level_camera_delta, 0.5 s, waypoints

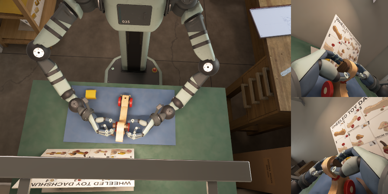R -89 942 177, 100 6 -1, -1 -3 -100, 19, tips 13 22 105, 19 54 105, 6 54 104, -8 36 47. L -17 944 173, -99 -2 10, 10 0 99, 38, tips 13 -14 105, 20 -64 105, 5 -64 105, -8 -34 51. Base. Camera 1065, 6 95 32, 100 -6 0

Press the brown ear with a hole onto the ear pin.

R500500501500500500485t503529489i498487496m499486493r500500500 L515500499500500500499t500499500i500501500m500501500r500500503 B500500500
